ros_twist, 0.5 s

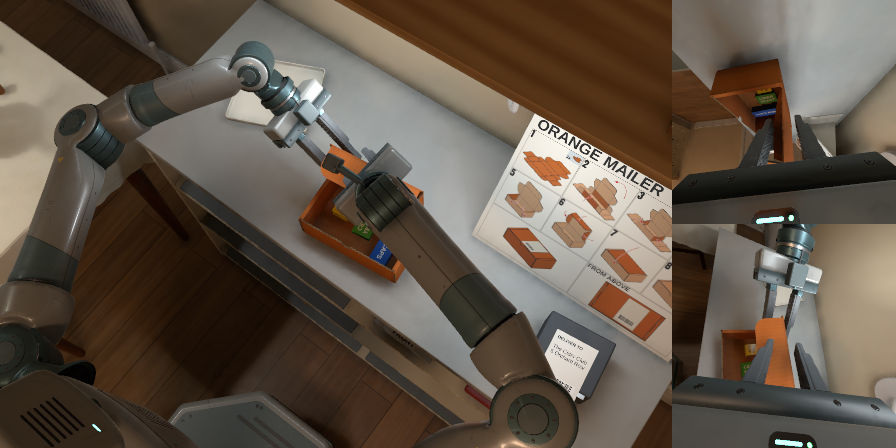R 677 29 208, 41 53 -74, 91 -21 35, 39. L 695 77 129, 2 -71 -71, 100 3 0, 40. Base. Camera 263 -349 1263, 26 30 -92, 60 -80 -9

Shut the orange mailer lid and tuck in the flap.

right_twist: {linear: {x: 0.000, y: 0.002, z: 0.000}, angular: {x: 0.00, y: 0.00, z: 0.00}}
right_gripper: {position: 0.039}
left_twist: {linear: {x: -0.006, y: 0.116, z: 0.039}, angular: {x: 0.43, y: 0.02, z: 0.04}}
left_gripper: {position: 0.053}
cmd_vel: {linear: {x: 0.000, y: 0.000}, angular: {z: 0.000}}
